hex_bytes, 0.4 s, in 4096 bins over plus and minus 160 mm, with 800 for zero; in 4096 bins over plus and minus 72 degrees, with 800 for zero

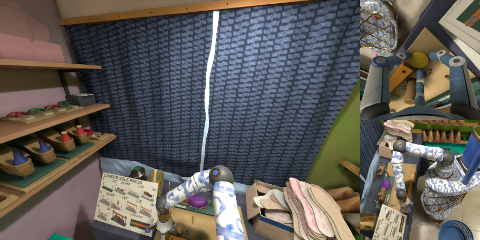R -85 856 405, 0 100 0, 5 0 100, 46, tips 0 -31 146, 27 15 146, -27 16 146. Base. Head -13 21. Camera 1633, 0 36 93, 100 0 0

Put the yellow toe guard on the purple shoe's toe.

800800800800800800D9380086F7E17957C07E08717C27DD800800800800800
